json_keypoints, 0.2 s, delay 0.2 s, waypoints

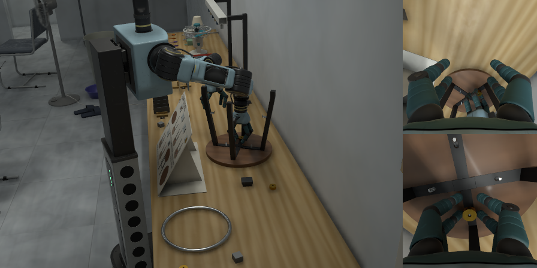R 437 -35 43, -7 -6 -100, -66 75 0, 23, tips 19 -20 131, 19 20 131, -19 21 131, -19 -21 131. L 394 148 144, 0 0 -100, 100 9 0, 70, tips 18 43 131, 19 -43 131, -19 -43 131, -19 43 131. Base. Camera -382 -1700 1025, 32 83 -46, 92 -38 -5
{"right": {"points": [445.5, -27.5, 162.1, 451.1, -51.1, 42.6, 422.5, -18.9, 42.7], "thumb": [18.5, -19.7, 131.3], "index": [18.6, 19.6, 130.7], "middle": [-18.6, 20.6, 131.0], "ring": [-18.6, -21.0, 131.5]}, "left": {"points": [394.6, 147.8, 264.4, 439.1, 152.0, 144.4, 349.8, 144.0, 144.5], "thumb": [18.2, 43.2, 130.9], "index": [18.6, -42.7, 131.2], "middle": [-18.6, -42.9, 131.2], "ring": [-18.6, 42.6, 130.9]}, "base": [0.0, 0.0, 0.000]}

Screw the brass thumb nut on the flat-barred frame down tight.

{"right": {"points": [447.3, -28.4, 162.4, 461.0, -48.6, 42.9, 422.4, -28.3, 43.0], "thumb": [18.5, -19.9, 131.3], "index": [18.6, 20.0, 130.8], "middle": [-18.6, 20.3, 130.9], "ring": [-18.6, -18.6, 130.6]}, "left": {"points": [394.4, 147.7, 264.5, 439.1, 152.1, 144.5, 349.4, 144.1, 144.5], "thumb": [18.2, 43.4, 130.9], "index": [18.6, -42.6, 131.1], "middle": [-18.6, -43.2, 131.2], "ring": [-18.6, 42.6, 130.8]}, "base": [-0.1, -0.1, 0.000]}
